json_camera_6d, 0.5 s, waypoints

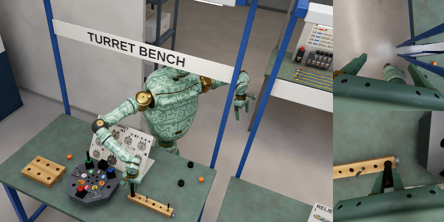R -197 449 1671, -7 78 62, -93 -27 23, 20. L 510 24 1914, 18 88 44, -68 43 -60, 110. Base. Camera 1511, 7 -78 -63
{"right": {"position": [-0.197, 0.449, 1.671], "rotation": [-0.349, 0.562, -0.750, -0.934, -0.272, 0.231], "gripper": 0.020}, "left": {"position": [0.510, 0.024, 1.914], "rotation": [0.715, 0.185, -0.674, -0.675, 0.435, -0.596], "gripper": 0.110}, "base": [0.000, 0.000, 0.000]}

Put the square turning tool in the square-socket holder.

{"right": {"position": [-0.216, 0.388, 1.667], "rotation": [0.245, 0.617, -0.748, -0.967, 0.098, -0.236], "gripper": 0.000}, "left": {"position": [0.511, 0.024, 1.915], "rotation": [0.716, 0.184, -0.674, -0.675, 0.428, -0.601], "gripper": 0.110}, "base": [0.000, 0.000, 0.000]}
